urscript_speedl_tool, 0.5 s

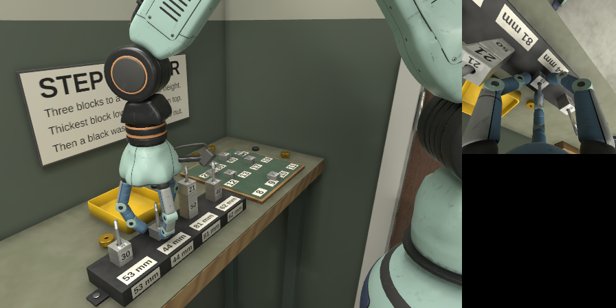R -127 313 454, 0 100 -1, -37 0 -93, 32, tips 0 -24 146, 20 12 146, -21 12 146. Base. Camera 354, 0 38 92, 100 1 0

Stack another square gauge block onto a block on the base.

speedl(in_tool([-0.004, -0.034, -0.176, 0.00, -0.01, 0.16]), a=5)
rq_move(188)
set_thumb([0.000, -0.007, 0.000])
set_index([0.005, 0.002, 0.000])
set_middle([-0.003, 0.001, 0.000])
set_base([0.000, 0.000, 0.000])
